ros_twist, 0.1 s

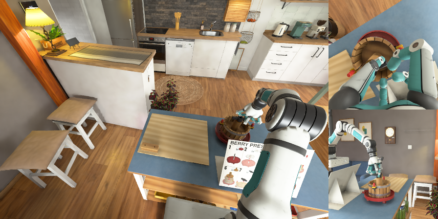R 739 -246 206, 26 -8 -96, -96 -16 -24, 24, tips 0 -6 150, 25 -9 108, 16 22 108, -15 21 109, -26 -9 108. Base. Camera 26 201 877, 71 13 -69, 18 -98 0

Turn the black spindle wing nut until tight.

twist: {linear: {x: -0.023, y: 0.006, z: 0.002}, angular: {x: 0.00, y: 0.00, z: 0.00}}
gripper: {position: 0.023}
thumb: {thumb_x: 0.000, thumb_y: 0.000, thumb_z: 0.000}
index: {index_x: 0.000, index_y: 0.000, index_z: 0.000}
middle: {middle_x: 0.000, middle_y: 0.000, middle_z: 0.000}
ring: {ring_x: 0.000, ring_y: 0.000, ring_z: 0.000}
little: {little_x: 0.000, little_y: 0.000, little_z: 0.000}
cmd_vel: {linear: {x: 0.000, y: 0.000}, angular: {z: 0.00}}
